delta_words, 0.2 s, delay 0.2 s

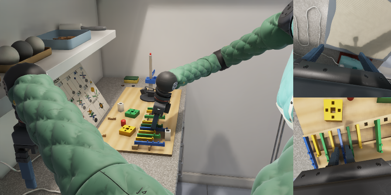R 21 579 1038, -25 97 4, 17 0 99, 20. L -251 398 522, 0 100 0, -14 0 -99, 110. Base. Camera 642, -1 40 92, 100 2 0

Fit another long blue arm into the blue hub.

R left 5 down 17 away 2 tipaway 0 close 20 L right 0 B500500500
